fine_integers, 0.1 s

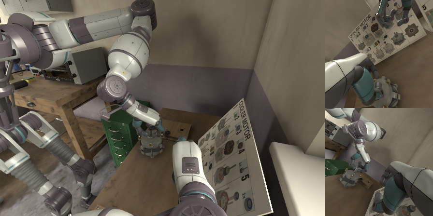R 771 -64 167, -10 56 -82, -14 81 57, 19, tips 24 31 133, 25 86 135, 8 54 93. L 607 87 115, -3 17 -99, -98 -19 -1, 3, tips 24 -41 133, 27 -75 135, 9 -54 92. Base. Camera 811 -359 535, -27 82 -51, 96 28 -4
77101,-6424,16661,2471,-29407,-9157,1907,2442,3074,13338,2543,8619,13509,841,5423,9254,60685,8710,11466,-23296,19255,1941,310,2443,-4110,13296,2665,-7514,13514,889,-5407,9236,0,0,0

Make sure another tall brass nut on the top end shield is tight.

77102,-6356,16922,2494,-29446,-9173,1910,2438,3005,13341,2542,8620,13503,841,5479,9269,59852,10322,14058,-24192,18415,1709,313,2449,-4110,13296,2667,-7507,13507,889,-5412,9251,17,8,-4
